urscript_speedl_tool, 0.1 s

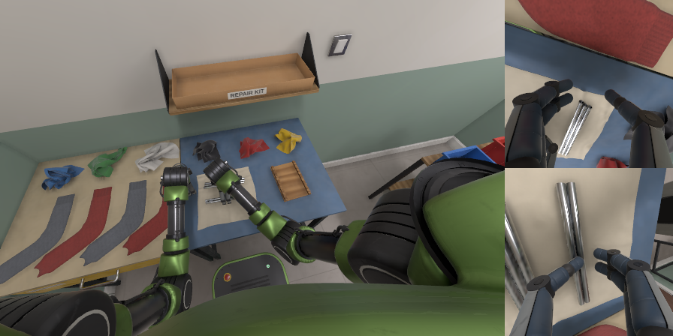R -119 792 323, 8 94 -33, 17 -34 -92, 14, tips 0 -16 145, 12 15 146, -12 16 147. L -291 762 373, -1 100 6, -43 -6 90, 46, tips 0 32 146, 12 -31 147, -12 -31 146. Base. Camera 1604, 0 85 52, 100 0 0

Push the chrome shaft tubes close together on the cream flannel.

speedl(in_tool([0.000, 0.000, 0.000, 0.00, 0.00, 0.00]), a=5) # right
rq_move(223) # right
set_thumb([0.000, 0.000, 0.000]) # right
set_index([0.000, 0.000, 0.000]) # right
set_middle([0.000, 0.000, 0.000]) # right
speedl(in_tool([0.000, 0.000, 0.000, 0.00, 0.00, 0.00]), a=5) # left
rq_move(162) # left
set_thumb([0.000, 0.000, 0.000]) # left
set_index([0.000, 0.000, 0.000]) # left
set_middle([0.000, 0.000, 0.000]) # left
set_base([0.000, 0.000, 0.00])
